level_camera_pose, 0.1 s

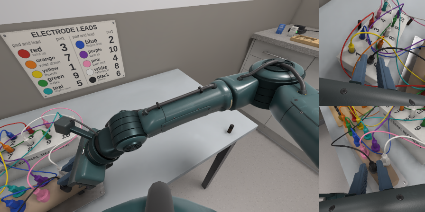R -219 345 143, -77 63 -12, -17 -1 99, 20. L -515 346 193, 49 65 58, 77 -1 -64, 20. Base. Head 0 42. Camera 484, 0 67 74, 100 0 0
R445586286423563488483499599020 L371587298549565558577499436020 B500500500 E500500

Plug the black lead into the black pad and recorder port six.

R449577288426566488483499599020 L367578300547568555577499436020
